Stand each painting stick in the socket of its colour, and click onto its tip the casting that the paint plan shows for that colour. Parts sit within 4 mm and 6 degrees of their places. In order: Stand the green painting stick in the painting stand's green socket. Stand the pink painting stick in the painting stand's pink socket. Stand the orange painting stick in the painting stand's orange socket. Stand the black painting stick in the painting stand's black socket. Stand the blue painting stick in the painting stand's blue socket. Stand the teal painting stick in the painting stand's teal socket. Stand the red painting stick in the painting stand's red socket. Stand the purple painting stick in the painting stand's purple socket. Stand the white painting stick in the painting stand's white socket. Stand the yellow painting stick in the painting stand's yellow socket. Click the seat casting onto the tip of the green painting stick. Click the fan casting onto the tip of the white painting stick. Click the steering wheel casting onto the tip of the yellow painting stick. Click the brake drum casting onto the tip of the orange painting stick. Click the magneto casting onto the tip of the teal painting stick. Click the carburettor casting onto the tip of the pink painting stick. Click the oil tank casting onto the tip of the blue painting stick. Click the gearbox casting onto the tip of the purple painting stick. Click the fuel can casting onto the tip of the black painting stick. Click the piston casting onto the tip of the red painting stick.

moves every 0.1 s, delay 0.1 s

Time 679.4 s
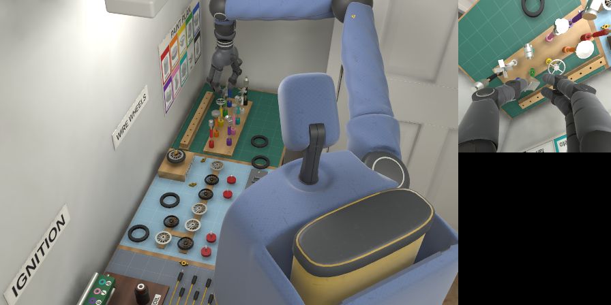C541 R495774659500600500421500438026t500475677i515523678m485524678e588665606

R501498499
R501498498
R502498498
R504498499
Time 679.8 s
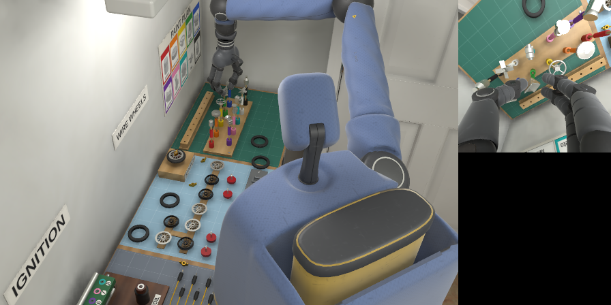C541 R495774659500600500421500438026t500475677i515523678m485524678e589665606

R506497499
R505493498
R502488498
R500485498
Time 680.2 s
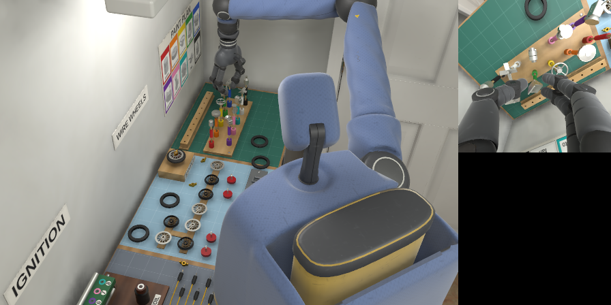C541 R497771659500600500421500438026t500475677i515523678m485524678e591663605

R499486499
R499492499
hold
hold
